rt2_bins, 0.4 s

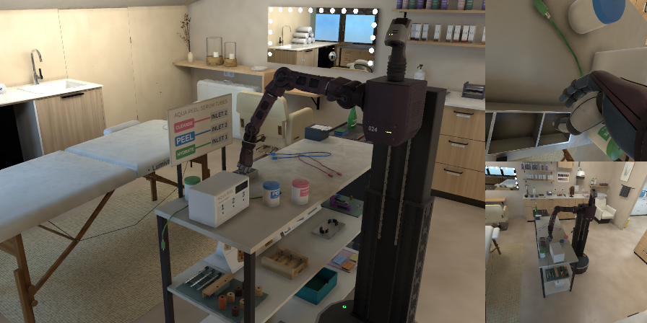R 216 -615 961, -2 -63 -78, 47 68 -56, 25, tips 13 20 105, 20 59 105, 5 58 105, -8 33 55, -18 32 50. Base. Camera 1575 700 1713, -67 -65 -35, -69 72 0

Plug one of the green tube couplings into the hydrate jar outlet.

0 103 213 113 224 129 151 175 128 128 128 128 128 128 128 128 128 128 128 128 128 128 128 128 128 128
